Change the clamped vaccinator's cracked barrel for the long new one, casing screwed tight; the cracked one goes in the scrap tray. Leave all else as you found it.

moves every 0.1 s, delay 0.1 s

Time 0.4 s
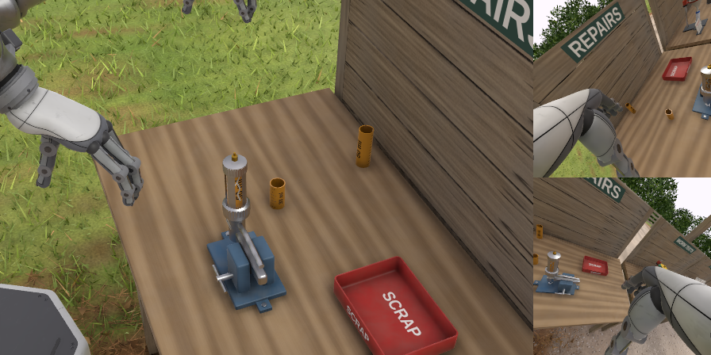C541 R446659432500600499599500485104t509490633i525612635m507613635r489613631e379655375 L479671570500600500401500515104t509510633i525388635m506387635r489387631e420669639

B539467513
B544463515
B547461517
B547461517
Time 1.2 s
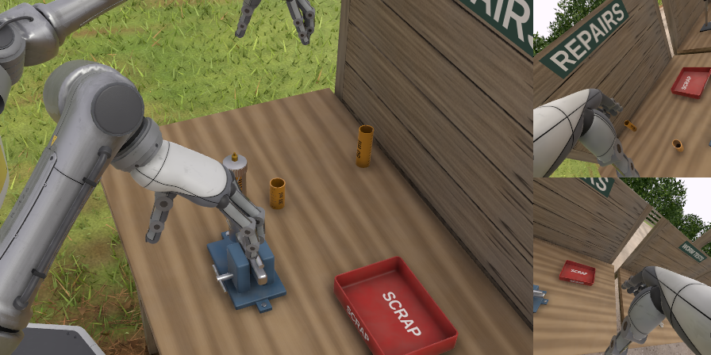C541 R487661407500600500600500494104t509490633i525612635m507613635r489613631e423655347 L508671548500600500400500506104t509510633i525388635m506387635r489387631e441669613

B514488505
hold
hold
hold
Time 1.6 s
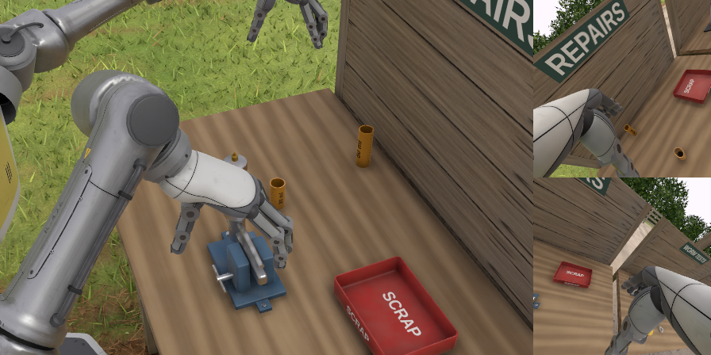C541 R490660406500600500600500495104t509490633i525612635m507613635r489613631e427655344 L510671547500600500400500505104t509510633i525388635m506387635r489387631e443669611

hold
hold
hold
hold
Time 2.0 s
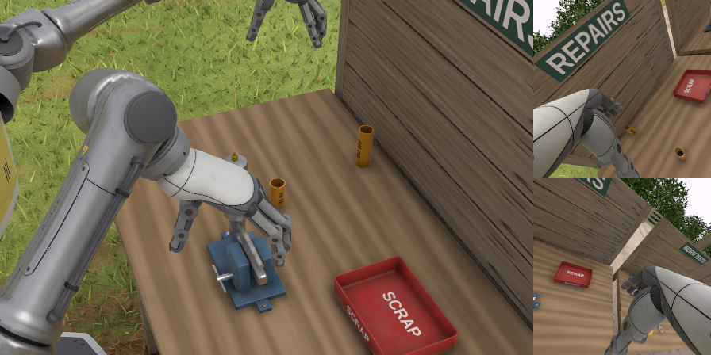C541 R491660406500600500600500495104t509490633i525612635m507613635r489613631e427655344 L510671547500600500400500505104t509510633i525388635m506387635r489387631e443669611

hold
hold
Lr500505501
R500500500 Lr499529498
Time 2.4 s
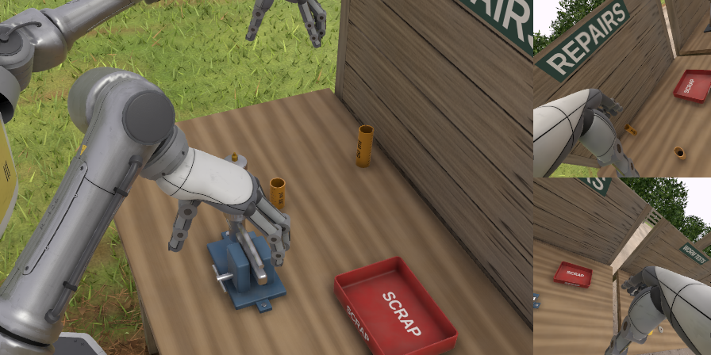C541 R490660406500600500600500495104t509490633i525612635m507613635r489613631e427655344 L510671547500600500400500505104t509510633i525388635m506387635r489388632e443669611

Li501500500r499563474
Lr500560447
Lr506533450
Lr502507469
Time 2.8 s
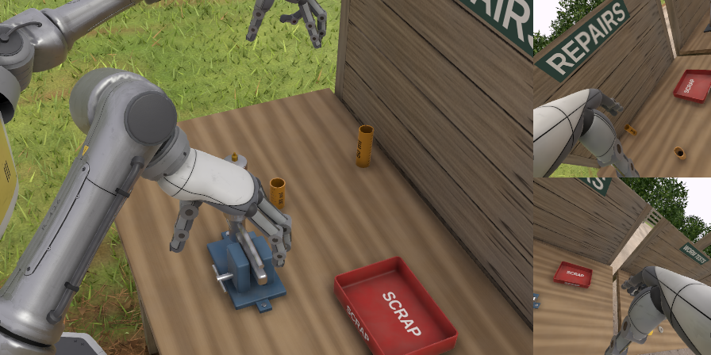C541 R490660406500600500600500495104t509490633i525612635m507613635r489613631e428655344 L510671547500600500400500505104t509510633i526388635m506387635r490457584e443669611

Lr500501491
Lr500499495
hold
Rr500495501
Rr499471498 Lr500500499
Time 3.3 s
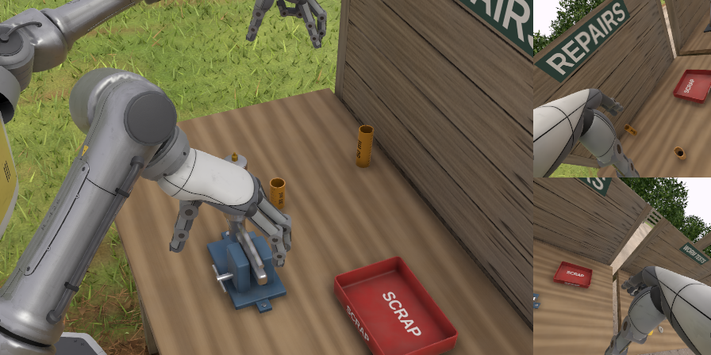C541 R490660406500600500600500495104t509490633i525612635m507613635r489613631e428655344 L510671547500600500400500505104t509510633i526388635m506387635r489456572e443669611

Ri501500500r499437474
Rr500440447
Rr506467450
Rr502494469
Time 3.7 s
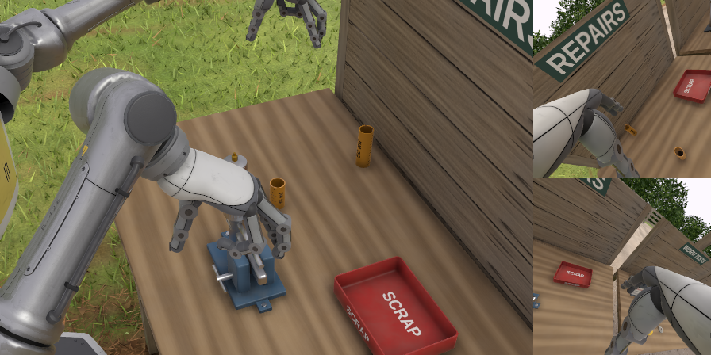C541 R490660406500600500600500495104t509490633i526612635m507613635r490545591e427655344 L510671547500600500400500505104t509510633i526388635m506387635r489456571e443669611

Rr500498491
Rr500500495
R498501505500503500500t501505501i500497501m500497500 L499500502500502500500
R498505516500510500500t501508501i500493501m500494500e507487509 L498500506500506500500
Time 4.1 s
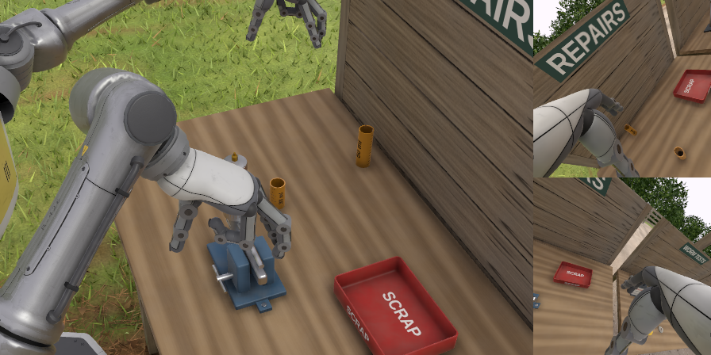C541 R490661407500600500600500493104t509491633i526612635m507612635r490543572e428655345 L510671547500600500400500507104t509510633i526388635m506387635r489456571e443669611

R497509530500517500500t502510500i500490500m500491500e512475517 L498501512500510500500
R496513543500524500500t502510500i500490499m500490500e521468529 L497502518500514500500
R496516550499529500500t502510500i500491499m500489500e529464542 L496503521499517500500
R496517552499531500500t502510500i500491500m500489500e532463552 L497503522499518500500
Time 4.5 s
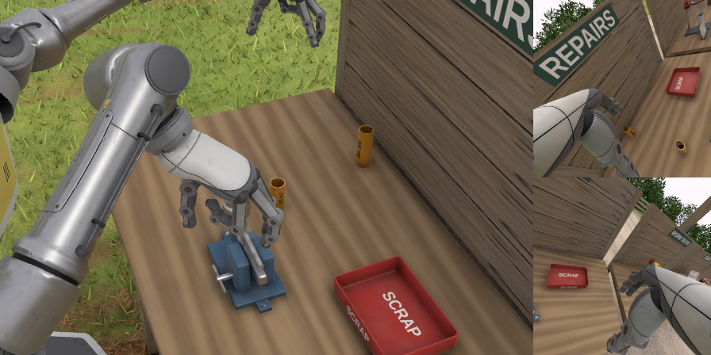C541 R490667423499600500592500460078t511505634i526598635m506600635r490543572e436642356 L509672553500600500404500526104t509510633i526388635m506387635r489456571e437671616

R496517552500531499500t502510500m500489500e530464559 L497503521500518500500
R496518551500531499500t501504500i500494500m500495500e527467565 L497502519500518499500
R496518550500531500500t501503500i500495500m500495500e523470569 L496501516499516499500
R496518550500531500500t500501500i500499500m500499500e518474572 L497501512500512500500
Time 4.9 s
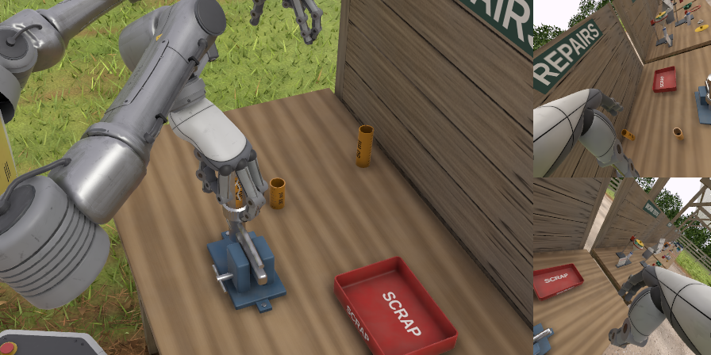C541 R489675446500600499564500423061t512513634i526589635m506590635r490543572e448627383 L509674562500600500414501551104t509510633i526388635m506387635r489456571e430673620

R496518551500531500500t501511499i500496500m500494499r500501498e513478574 L498500508500508500500
R496519550501531500500t500501500i500498500m500499500r500500499e508483575 L498500503500504500500
R496518550501531499500e504489574
R496518549501531499500r500500501e501495574 L499498498
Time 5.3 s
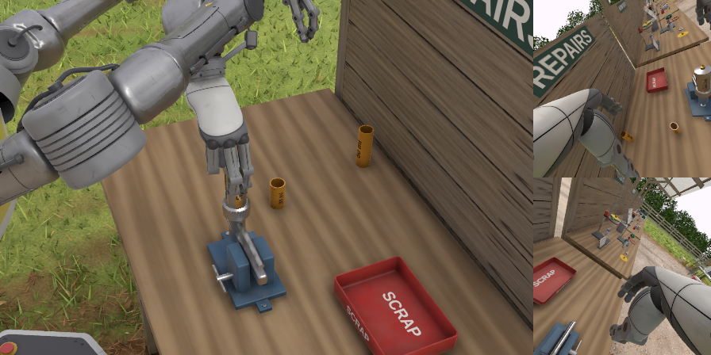C541 R488682466499600499528499404053t513518634i526587635m506586635r490543571e452620408 L508674565500600500418500557104t509510633i526388635m506387635r489456571e429674621

R496518549501530500500e497500572 L499498498
R496517547501529500500e495507568
R497515543501526499500e494512559
R497511533501520499500e497515544
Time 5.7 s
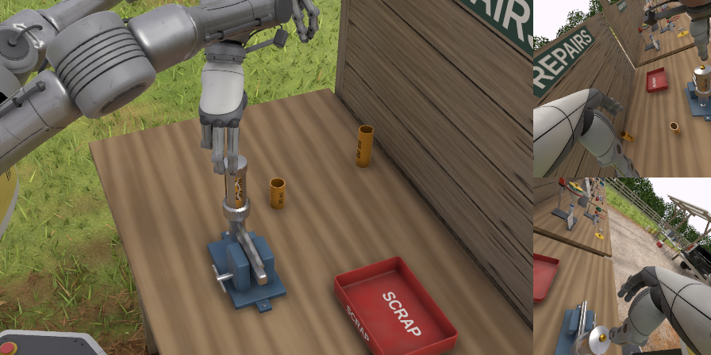C541 R487691489500600499478499402056t513514634i526587635m506587635r489544571e451620445 L509674565500600500418500557104t509510633i526388635m506387635r489456571e430674621

R497507521501513500500e501515527
R498504508502506500500e503510511
hold
R498499498501500500500
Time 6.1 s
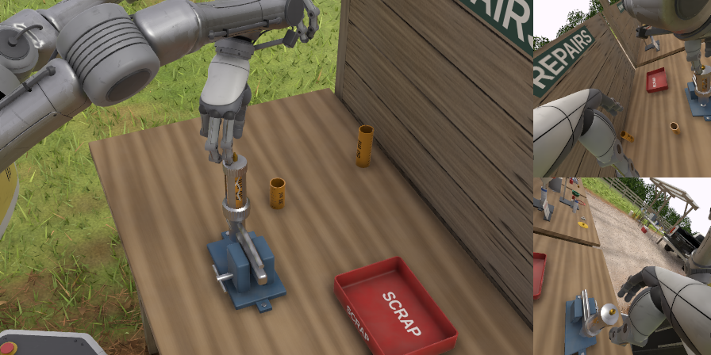C541 R487693495500600500466500406056t513514634i526587635m506587635r489544571e451623451 L509674564500600500418500557104t509510633i526388635m506387635r489456571e430674621

hold
hold
hold
R499499498 L498498498
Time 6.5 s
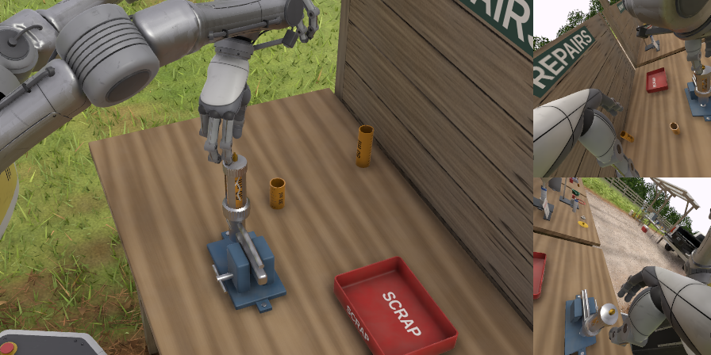C541 R487693495500600500466500406056t513514634i526587635m506587635r489544571e451623451 L508674564500600500418500557104t509510633i526388635m506387635r489456571e430674621

hold
R498498498
hold
hold
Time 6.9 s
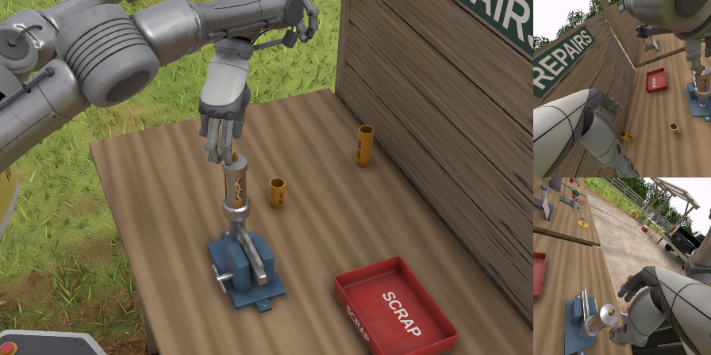C541 R487693495500600500466500406056t513514634i526587635m506587635r489544571e450623451 L508674564500600500418500557104t509510633i526388635m506387635r489456571e430674621

R499510498t500501500i500499500m500499500
R500520497t501505500i500495500m500495500
R501523497 L499499499
R500519498t501505500i500495500m500495500
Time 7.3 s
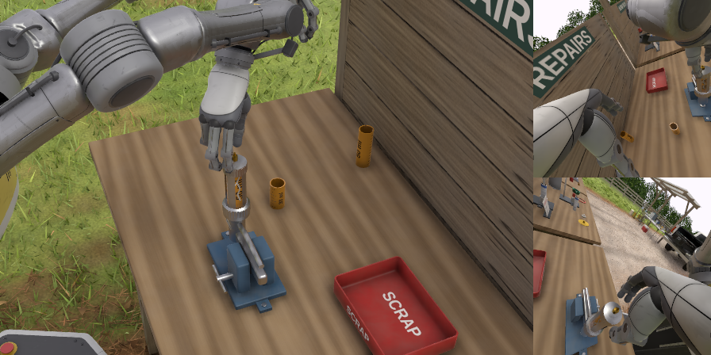C541 R487699494500600500466500406049t513518634i526583635m506583635r489544571e453626450 L508674564500600500418500557104t509510633i526388635m506387635r489456571e430674621

R499510498t501504500i500495500m500495500
Ri500495500m500495500
Rt501503500i500495500m500495500
Rt501504500i500495500m500495500
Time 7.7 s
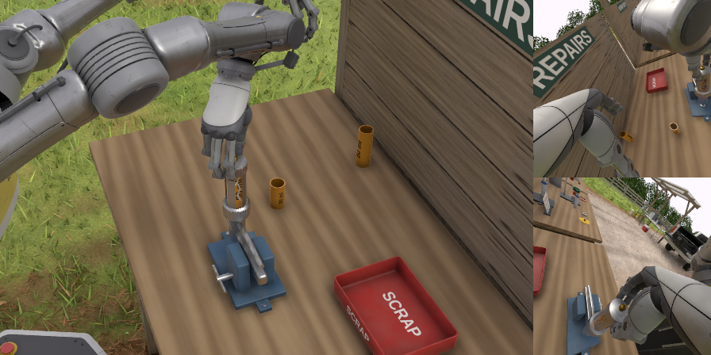C541 R487702494500600500466500406040t514521634i526578635m506578635r489544571e453627450 L508674564500600500418500557104t509510633i526388635m506387635r489456571e430674621

R499500499t500499500i500495500m500495500
Ri500500499m500495500
R499500499500499500500m500495500
R499499500500498500500t501515498i499492499m500494498r500500499
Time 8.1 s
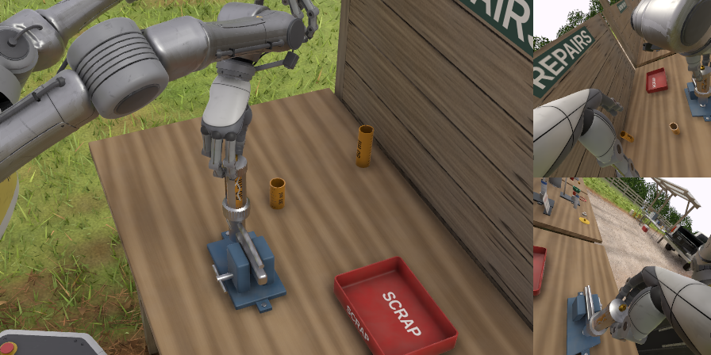C541 R487702494500600500467500406038t514521634i526576635m506573636r489544571e453627450 L508674564500600500418500557104t509510633i526388635m506387635r489456571e430674621

R499499500500497500500t502527493i498486497m500489495r500500497
R499499499500496500500t503532490i498482495m500486493
R499499499500491500500t503534488i498480494m500484492r500500497
R499499499500482500500t504537486i498478493m500483492r500500497
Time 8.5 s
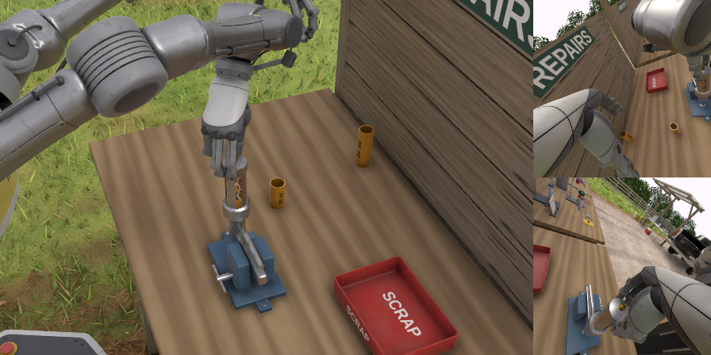C541 R487702494500600499474499403032t514525634i526575635m506572635r489544568e453626450 L508674564500600500418500557104t509510633i526388635m506387635r489456571e430674621

R499499499500468500500t503537487r500500497e491484497
R500499499501455500500t503536487r500500497
R502499499501449499500t503535487m499485493r500501497
R503499500500447499500t503534488i496476493m499486494r500501497
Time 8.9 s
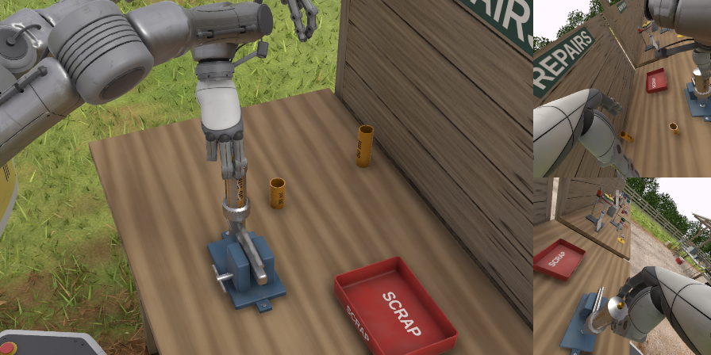C541 R487703494500600500532500405030t515526633i527576635m506570634r489544564e449618446 L508673564500600500418501557104t509510633i526388635m506387635r489456571e430674621

R502498501500447500500t503534488r500501497e493481471
R501498502501447500500t503534487
R501498503501447500500t503534487r500501498
R500499504501447500500t502534487i498475492
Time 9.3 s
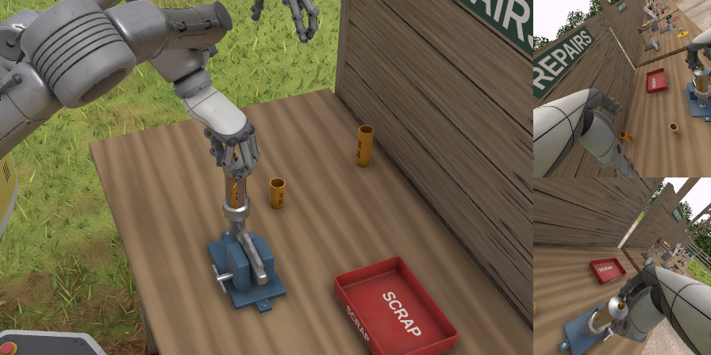C541 R488702493500600499589500455030t515527633i525576636m505570634r489545561e447611430 L508674564500600500418500557104t509510633i526388635m506387635r489456571e430674621

R499499504501448500500t502534487r499501499e506504450
R498499505501448500500t502534487e507511447
R496499505501447501500t502534487e511522445
R495499505501447501500t502534487
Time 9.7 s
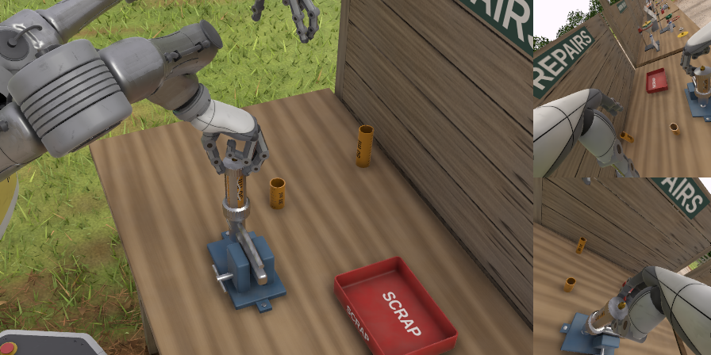C541 R489702493501600499598500520030t515527633i525577636m505570634r489546560e448613414 L509674564500600500418500557104t509510633i526388635m506387635r489456571e429674621

R494499505501448501500t501534488
R493499505501451501500t501534487e522560456
R492498504502468501500t504535486i498477493e518551472
Rt504535486e509526489
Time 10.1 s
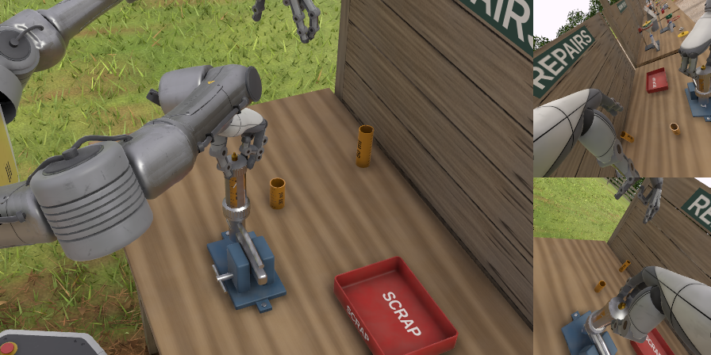C541 R490702493501600500559500581030t515527633i526577636m505570634r488546560e456634390 L509674564500600500418500557104t509510633i526388635m506387635r489456571e429674621

R491499503t504535486m501486493
R491499503500499501500t504535486
Rt504535486
Rt504535487
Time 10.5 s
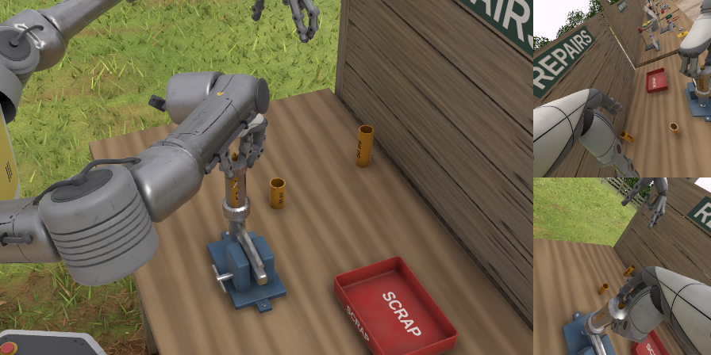C541 R490702493501600500557499582030t515527633i526577636m505570634r488546560e456636389 L509674564500600500418500557104t509510633i526388635m506387635r489456571e429673621

R498499500500500500500t504535487
Rt504535487
R496499500t504535486m500487494
Rt504535487
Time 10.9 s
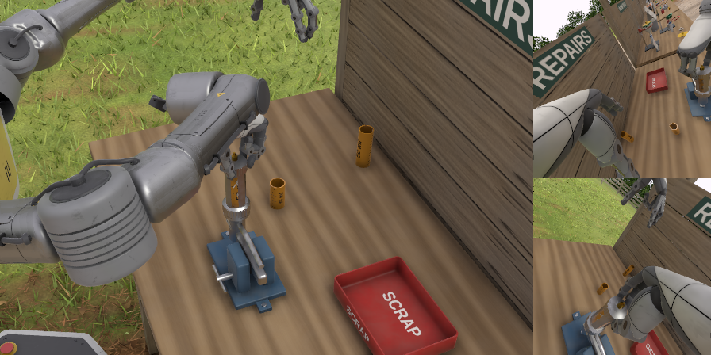C541 R490702493501600500557499582029t515527633i527576636m506569634r488546560e456636389 L508674564500600500418500557104t509510633i526388635m506387635r489456571e429673621

R499499499500500500500t504535487
Rt504535487
Rt504535486m500489495
Rt504535486
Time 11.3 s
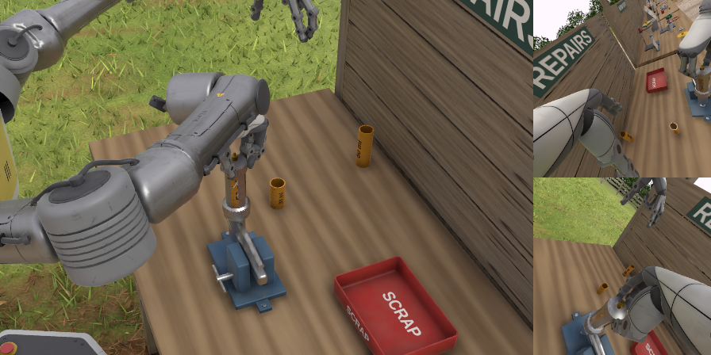C541 R490702493502600500558499582029t515527633i527576636m506568633r488546560e456637389 L508674564500600500418500557104t509510633i526388635m506387635r489456571e429673621

Rt504535486
R499499499t504535486
Rt504535486
Rt504535486
Rt504535486
R497499500t502522494i498486497m500493498
R493499502500501501500t500504500i500498500m500499500
R490499503t500499500i500501500m500501500
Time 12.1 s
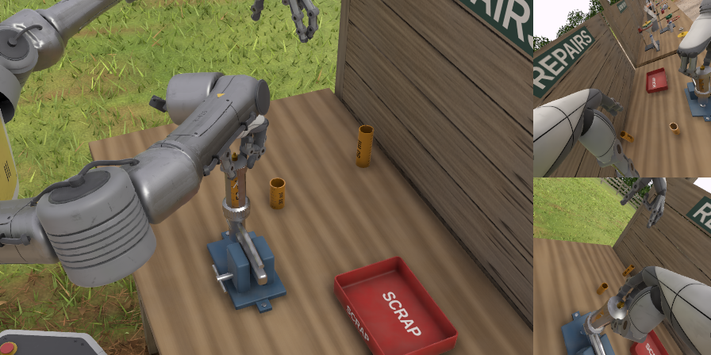C541 R490702493501600500558499582029t515527633i527577636m506568634r488546560e456637389 L508674564500600500418500557104t509510633i526388635m506387635r489456571e429674621

R490499503500502501500
R492499502500505501500t500500499m501499499
R495499501500511501500i500501500m501498499
R496500500499521500500t500498500i500504500m501499499
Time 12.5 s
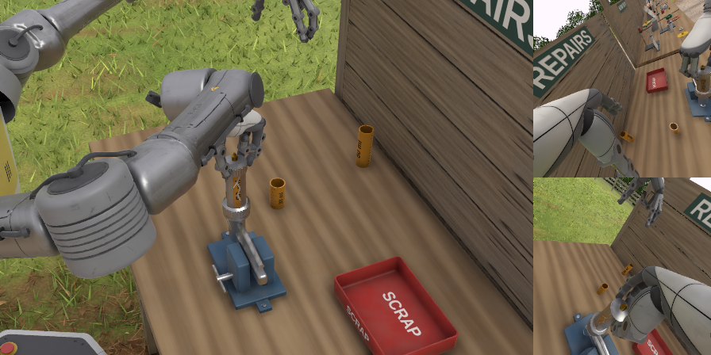C541 R488702494500600501565499576037t514523633i527578636m505574635r488546560e455633391 L508674564500600500418500557104t509510633i526388635m506387635r489456571e429673621

R496500500499535500500t499495500i499507500m501505499r500498504
R497500500499545500500t499494501i499505500m501507500r500499506
R498499499500550500500t499497501i499501500m501506500r500500507e490468551
R499499499500552499500r501499506
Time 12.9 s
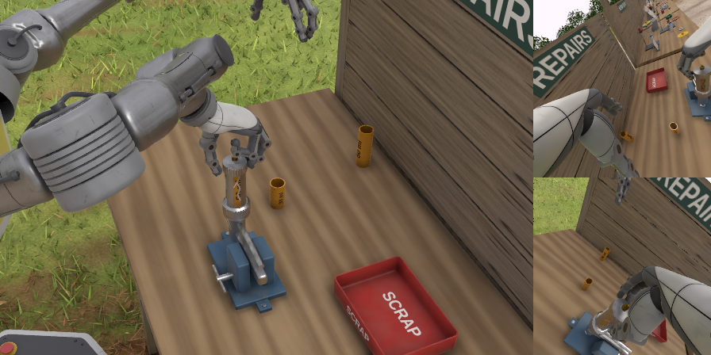C541 R488702494499600501597501525049t513518634i526584636m507582635r489545566e452619407 L508674564500600500418500557104t509510633i526388635m506387635r489456571e429674621

R499499499499552499500t500501500i499498500m500501501r501499505
R499499499499552499500t500501500
R499499499499552499500
R499499499499553500500m500499500e499506551
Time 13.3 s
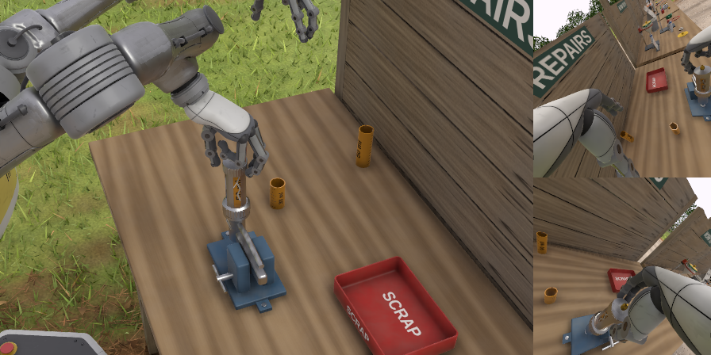C541 R488702494500600501587500450047t513519634i525582636m507583635r489544571e450615429 L508674564500600500418500557104t509510633i526388635m506387635r489456571e430674621

R498500499499552500500
R498500499499552500500
R499500499499552500500
R499499499499552500500
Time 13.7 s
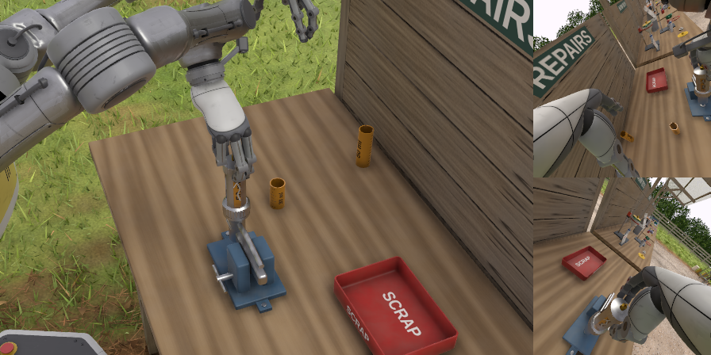C541 R488702494500600500526500404047t513519634i525582636m507582635r489544571e452622444 L508674564500600500418500557104t509510633i526388635m506387635r489456571e430673621

R499499499500551500500
R498500498500545500500e510524512
R498500498500526501500
hold
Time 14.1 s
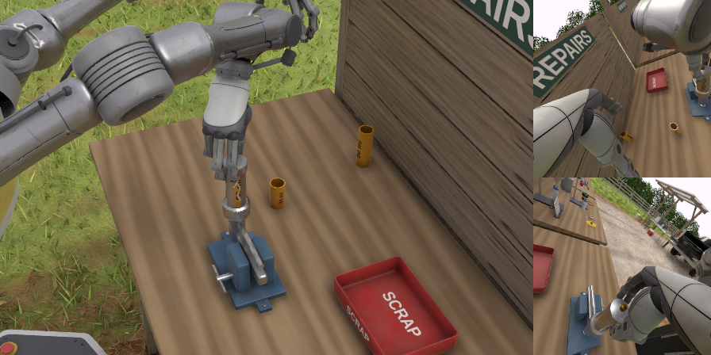C541 R488702494500600500467500406047t513519634i525582636m507582635r489544571e455630449 L508674564500600500418500557104t509510633i526388635m506387635r489456571e430674621

R499499499500501500500
hold
hold
R499499499500499500500t501503500i500497500m500497500
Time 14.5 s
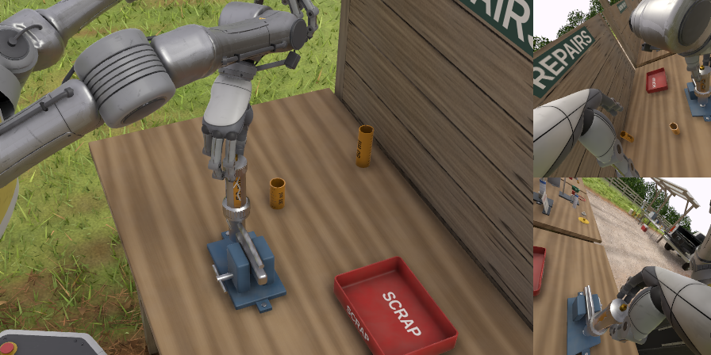C541 R488702494500600500466500406047t513519634i525582636m507582635r489544571e456630449 L508674564500600500418500557104t509510633i526388635m506387635r489456571e429674621

R499499499500498500500t501505500i500494500m500494500
R498499499500497500500t501505500i500494500
R498499499500496500500t501505500i500494500m500495500
R499499498500491500500t500501500i500498500m500498500
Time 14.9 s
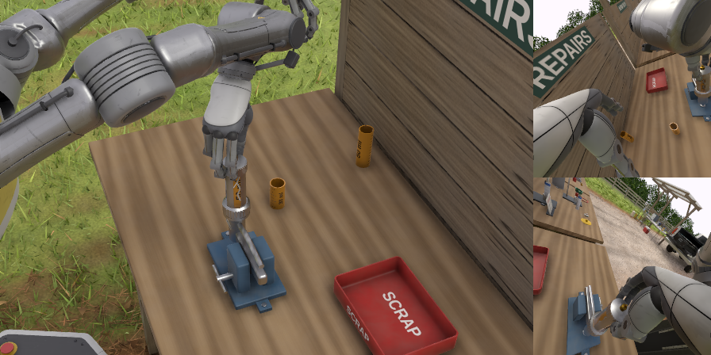C541 R488702494499600499470499405037t514523635i525577636m507576635r489544571e455630449 L508674564500600500418500557104t509510633i526388635m506387635r489456571e430674621

R499499498500482500500t501514497i499492498m500494498r500500499
R499499499501468499500t503529491i499485495m500488495r500500497
R499499499501455499500t503531490i499485495m499487495
R499498499500449500500t502528492i498485496m499489496r500500497e491478484
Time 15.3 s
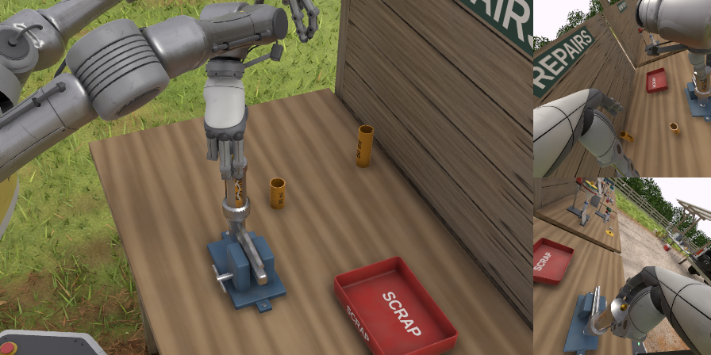C541 R488702494500600500515500401033t514525634i526576635m507574635r489544568e453623445 L508674564500600499418500557104t509510633i526388635m506387635r489456571e430674621

R499498499500449500500t503531489i497483495m500487495r500500497
R499498499500449500500t503534487i497481494m500485494r500500497
R499498499500449500500t503534487i498480494r500500497
R499498499500449500500t503533488r500501497e500491459
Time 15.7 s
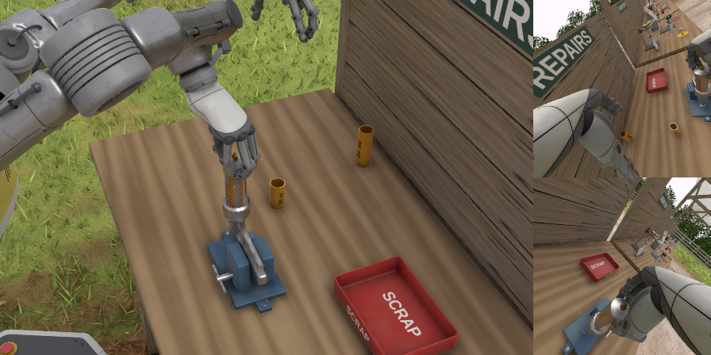C541 R488702494500600499580500439033t515526634i525576635m506574635r490544565e450616433 L508674564500600499418500557104t509510633i526388635m506387635r489456571e430674621

R499498500501449500500t503532489i498481495m500486495r500501497
R499498500501449500500t502531490r500501497
R499498500501449500500t502529490i498482495m500487495
R498498500501448500500t502527491i498483495m500488495r499501498e507522446
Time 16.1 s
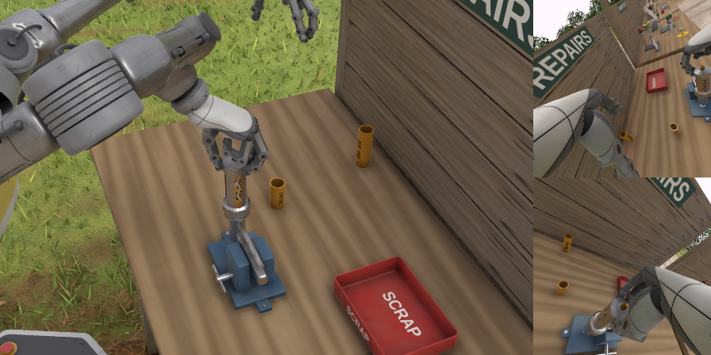C541 R488702494500600499599500512033t515526634i526576635m506574635r489545561e451617411 L508674564500600500418500557104t509510633i526388635m506387635r489456571e429673621

R498498500501448501500t501526492i498484496m500489496
R497499500501449501500t501525492
R497498500501453500500t501525492r500501500
R497498500501469500500t501525493
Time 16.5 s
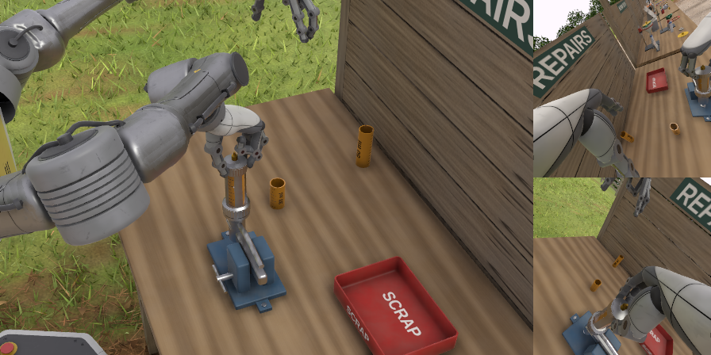C541 R488702494501600499564500577033t515526634i526576635m506575635r489546560e455633392 L509674564500600500418500557104t509510633i526388635m506387635r489456571e429674621

Rt501526492e508523491
Rt501526492
Rt501527492
R498499499500500500500t501527492m500488496
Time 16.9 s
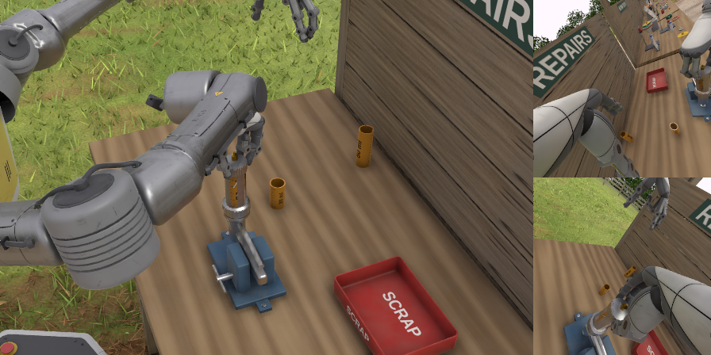C541 R489702494501600500556499583033t515526634i526576635m506574635r489547560e457638389 L508674564500600500418500557104t509510633i526388635m506387635r489456571e429673621

Rt501527492
Rt501527492
Rt501527492
R499499499500500500500t501527492
Rt501527492
Rt501527492
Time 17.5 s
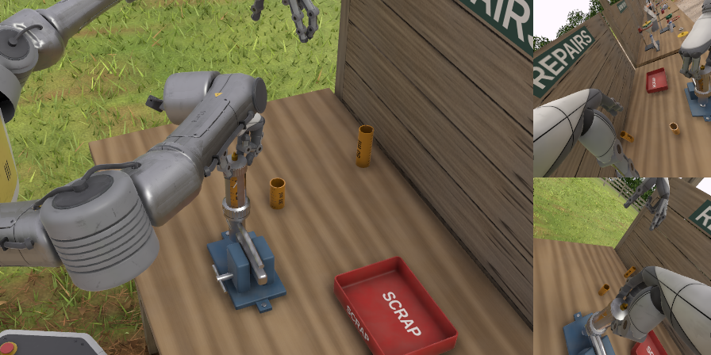C541 R489702494502600500556498583033t515526634i526576635m506574635r489547560e457638389 L508674564500600500418500557104t509510633i526388635m506387635r489456571e429673621

Rt501527492
Rt501527492
R498499499500501500500t500514497i499491498m500494498
R497499500500502501500t500499500i500499500m500499500
R496498500500506502500i500501500m500501500
R497498500500513501500
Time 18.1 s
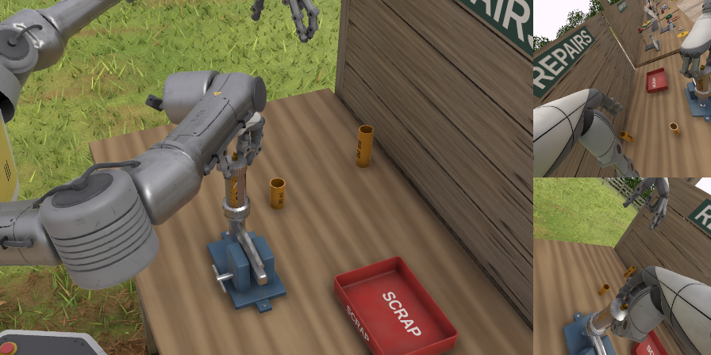C541 R489702494501600500558499582036t514524634i526577636m506575635r489547560e457637389 L508674564500600500418500557104t509510633i526388635m506387635r489456571e429673621

R497499500500525500500t500501500i500501500m500501500
R497499500500539500500t500500499i500501500
R498499499499549500500t499496500i500505500m500504500
R499499499499552500500t499495500i499506500m500505499r500498505e492468554
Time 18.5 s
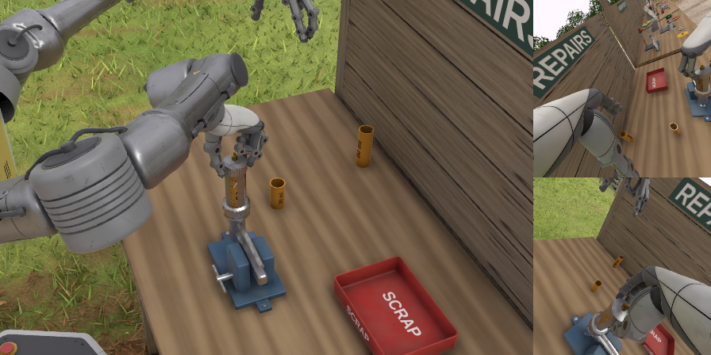C541 R488702494500600501582500557038t514524634i526578636m506578636r489547560e454628396 L508674564500600500418500557104t509510633i526388635m506387635r489456571e429673621

R499499499499552499500i499503499m501505499r500499505
R500499499499552499500t500499500m501502500r500499506
R499499499499553499500i500499500r500499506
R499499499499553499500e497500554
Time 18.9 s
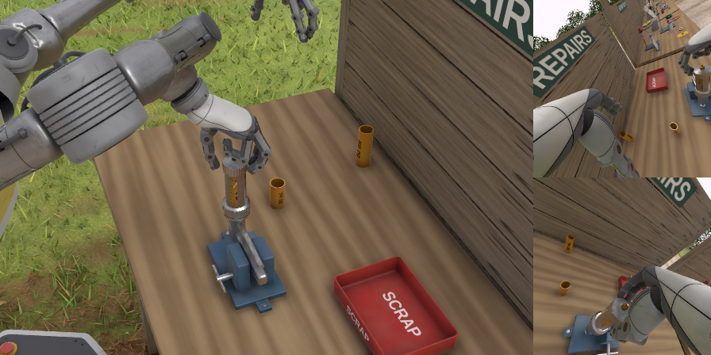C541 R488702494499600501599501484048t513519634i525582635m507583635r489546565e452617418 L508674564500600500418500557104t509510633i526388635m506387635r489456571e429673621

R499499499499552500500m500499500r500498504
R499499499499552500500
R499499499499552500500
R498500498499552500500e503519534
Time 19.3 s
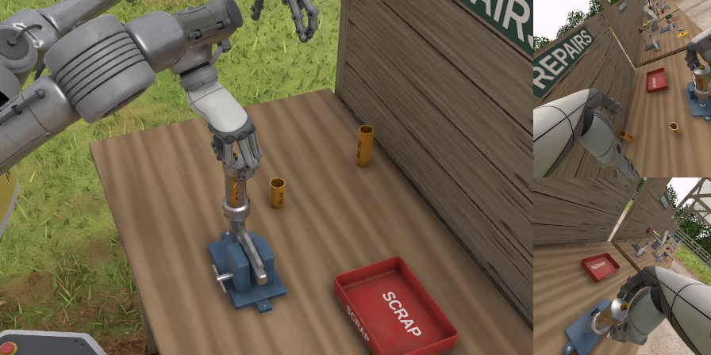C541 R488702494500600500551500414047t513519634i526582635m507582635r489543571e453621441 L508674564500600500418500557104t509510633i526388635m506387635r489456571e430673621

R498500499499552500500e501517531
R499499500500552500500
R499499499500540500500
R499500498500519501500
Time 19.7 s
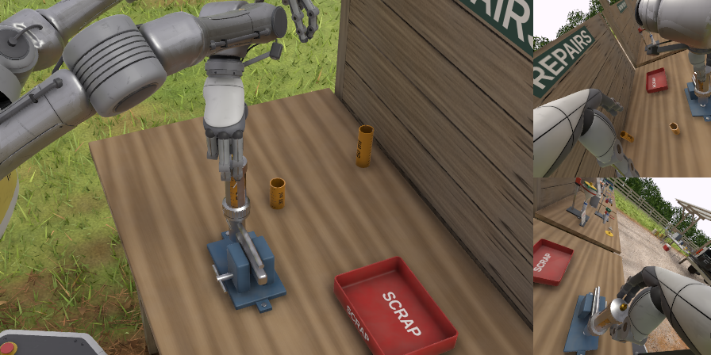C541 R488702494500600500478500403047t513519634i526582635m507582635r489543571e455628449 L508674564500600500418500557104t509510633i526388635m506387635r489456571e430673621

hold
hold
R498499499500500500500
hold
